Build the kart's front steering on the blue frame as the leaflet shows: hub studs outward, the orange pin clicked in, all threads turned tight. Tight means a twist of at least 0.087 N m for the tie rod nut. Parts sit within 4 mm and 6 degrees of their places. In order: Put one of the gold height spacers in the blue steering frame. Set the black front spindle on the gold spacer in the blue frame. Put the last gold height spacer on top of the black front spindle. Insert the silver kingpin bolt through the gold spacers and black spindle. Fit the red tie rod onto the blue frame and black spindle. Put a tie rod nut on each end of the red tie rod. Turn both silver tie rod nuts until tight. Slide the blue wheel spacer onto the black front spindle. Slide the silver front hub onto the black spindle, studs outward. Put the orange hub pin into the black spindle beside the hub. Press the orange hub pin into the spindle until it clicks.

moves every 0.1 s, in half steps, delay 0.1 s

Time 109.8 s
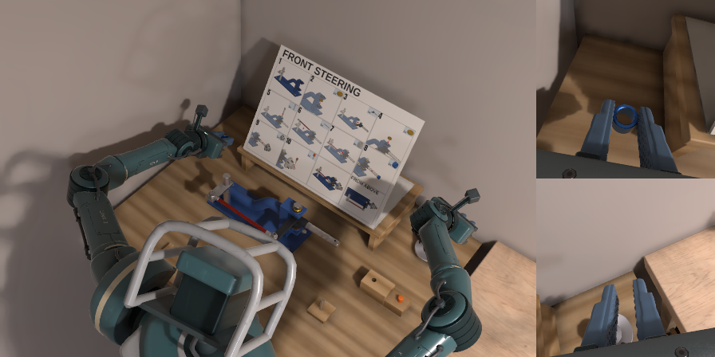C549 R623840510560564548562500422017e586785411 L480867599553556564577500437024e407815508

R500500500 L542394452
L546400447
L555420435504502507500
L564440426510506517500e511478503
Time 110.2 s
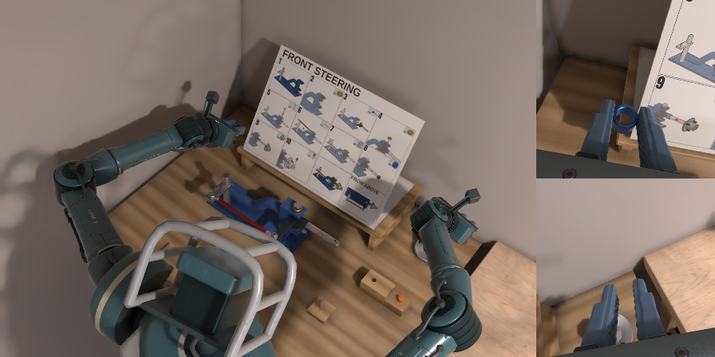C549 R623840510560564548562500422017e586785411 L489845587552556564577501437024e402809505

L570464416516510532500e528474514
L571484410519514547500e547478522
L572498407517516552500
L571502410516518553500
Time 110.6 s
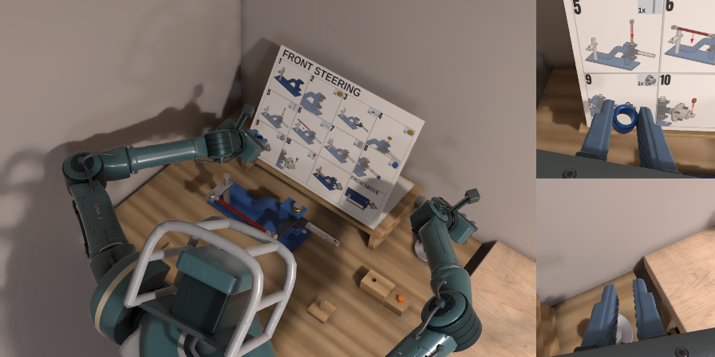C549 R623840510560564548562500422017e586785411 L504839568542561567567529432024e407804508

L570502408513520552500
L572502407511520553500e603464521
L572502407511520553500
L570500408509520552500
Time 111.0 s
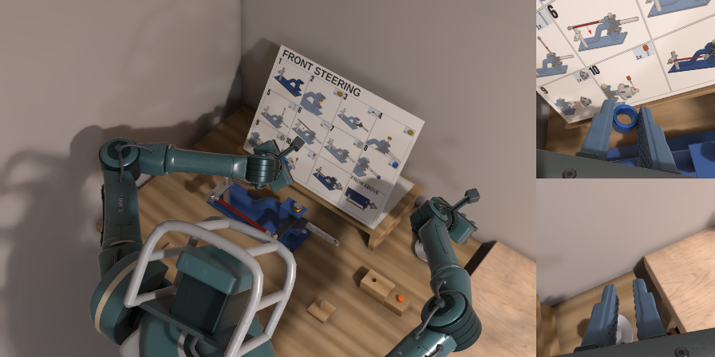C549 R623840510560564548562500422017e586785411 L519839548526567569539558429024e426799513

L569502407505520554500
L569502407502520554500
L571506406502522554500
L569512407500524553500
